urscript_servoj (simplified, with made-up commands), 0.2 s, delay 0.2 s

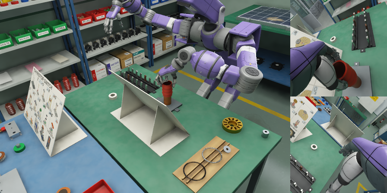R joints 138 83 -62 88 96 -98 -6, 445 -466 337, 0 0 -100, 97 25 0, 96, tips 15 -12 123, 21 106 124, 4 106 125, -13 107 122. L joints 113 40 -72 119 78 -68 19, 462 5 140, -1 -1 -100, -50 87 0, 51, tips 15 -13 124, 24 -79 125, 6 -78 125, -11 -43 56. Torso joints 337. Base. Camera 1175 740 794, -49 -65 -58, -76 64 -7
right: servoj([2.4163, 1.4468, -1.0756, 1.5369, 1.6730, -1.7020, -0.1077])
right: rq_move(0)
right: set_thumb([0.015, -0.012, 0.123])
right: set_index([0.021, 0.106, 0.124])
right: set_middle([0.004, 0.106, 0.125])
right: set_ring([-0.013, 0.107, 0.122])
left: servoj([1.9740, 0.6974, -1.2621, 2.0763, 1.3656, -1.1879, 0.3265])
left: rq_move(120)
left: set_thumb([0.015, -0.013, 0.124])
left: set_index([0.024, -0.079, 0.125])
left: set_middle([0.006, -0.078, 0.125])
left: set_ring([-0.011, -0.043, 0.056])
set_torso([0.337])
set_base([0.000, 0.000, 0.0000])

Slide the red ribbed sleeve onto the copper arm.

right: servoj([2.4143, 1.4481, -1.0768, 1.5382, 1.6736, -1.6996, -0.1079])
left: servoj([1.9137, 0.7100, -1.3241, 2.0821, 1.2809, -1.1168, 0.3245])
left: rq_move(158)
left: set_thumb([0.017, -0.035, 0.120])
left: set_index([0.023, -0.066, 0.123])
left: set_middle([0.005, -0.067, 0.122])
